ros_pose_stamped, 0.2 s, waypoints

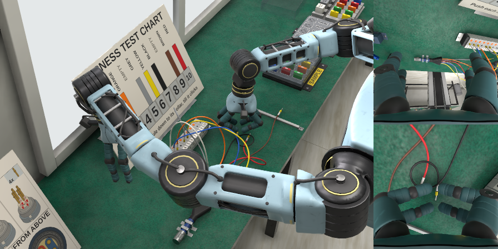R 443 -166 22, -8 14 -99, 85 52 0, 7, tips 19 -12 106, 19 11 105, -19 12 106, -19 -11 106. L 561 182 172, -31 -14 -94, 21 -97 8, 112, tips 19 66 131, 19 -66 131, -19 -66 131, -19 66 131. Base. Camera 16 854 1121, 36 -61 -70, -85 -52 1
right_pose: {position: {x: 0.4426, y: -0.1660, z: 0.0216}, orientation: {x: -0.487, y: -0.870, z: -0.041, w: 0.068}}
right_gripper: {position: 0.0071}
right_thumb: {thumb_x: 0.0186, thumb_y: -0.0124, thumb_z: 0.1063}
right_index: {index_x: 0.0186, index_y: 0.0109, index_z: 0.1054}
right_middle: {middle_x: -0.0186, middle_y: 0.0118, middle_z: 0.1055}
right_ring: {ring_x: -0.0186, ring_y: -0.0108, ring_z: 0.1055}
left_pose: {position: {x: 0.5605, y: 0.1823, z: 0.1723}, orientation: {x: 0.981, y: 0.097, z: -0.161, w: 0.057}}
left_gripper: {position: 0.1117}
left_thumb: {thumb_x: 0.0186, thumb_y: 0.0661, thumb_z: 0.1311}
left_index: {index_x: 0.0186, index_y: -0.0661, index_z: 0.1311}
left_middle: {middle_x: -0.0186, middle_y: -0.0661, middle_z: 0.1310}
left_ring: {ring_x: -0.0186, ring_y: 0.0661, ring_z: 0.1311}
base: {forward: 0.0000, left: 0.0000, turn_left: 0.000}

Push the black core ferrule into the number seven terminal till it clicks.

right_pose: {position: {x: 0.4370, y: -0.1561, z: 0.0028}, orientation: {x: -0.467, y: -0.884, z: -0.016, w: 0.028}}
right_gripper: {position: 0.0000}
right_thumb: {thumb_x: 0.0186, thumb_y: -0.0103, thumb_z: 0.1055}
right_index: {index_x: 0.0186, index_y: 0.0081, index_z: 0.1048}
right_middle: {middle_x: -0.0186, middle_y: 0.0084, middle_z: 0.1050}
right_ring: {ring_x: -0.0186, ring_y: -0.0076, ring_z: 0.1050}
left_pose: {position: {x: 0.5604, y: 0.1820, z: 0.1724}, orientation: {x: 0.981, y: 0.097, z: -0.161, w: 0.057}}
base: {forward: -0.0001, left: -0.0001, turn_left: 0.000}
